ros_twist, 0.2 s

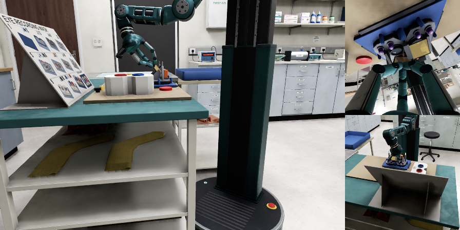R 242 -318 973, -52 41 -75, -83 -4 55, 2, tips 0 -7 151, 7 4 151, -12 7 153. Base. Camera 1046 402 1014, -77 -58 -26, -60 80 -1

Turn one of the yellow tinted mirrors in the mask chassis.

twist: {linear: {x: 0.031, y: -0.020, z: 0.055}, angular: {x: 0.00, y: 0.00, z: 0.00}}
gripper: {position: 0.000}
thumb: {thumb_x: 0.000, thumb_y: 0.000, thumb_z: 0.000}
index: {index_x: 0.000, index_y: 0.000, index_z: -0.005}
middle: {middle_x: 0.000, middle_y: 0.000, middle_z: -0.005}
cmd_vel: {linear: {x: 0.000, y: 0.000}, angular: {z: 0.00}}
